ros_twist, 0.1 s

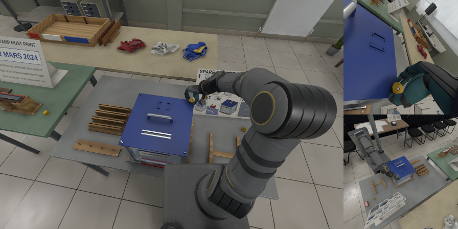R 473 61 261, -1 0 -100, 73 68 -1, 31, tips 13 18 104, 17 61 105, 4 61 105. Base. Head 0 56. Camera 10 159 819, 56 0 -83, 0 -100 0

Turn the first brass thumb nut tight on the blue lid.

twist: {linear: {x: -0.001, y: -0.005, z: 0.002}, angular: {x: -0.02, y: -0.02, z: 1.99}}
gripper: {position: 0.031}
thumb: {thumb_x: 0.000, thumb_y: 0.000, thumb_z: 0.000}
index: {index_x: 0.000, index_y: 0.000, index_z: 0.000}
middle: {middle_x: 0.000, middle_y: 0.000, middle_z: 0.000}
cmd_vel: {linear: {x: 0.000, y: 0.000}, angular: {z: 0.00}}
head: {pan: 0.00, tilt: 0.00}
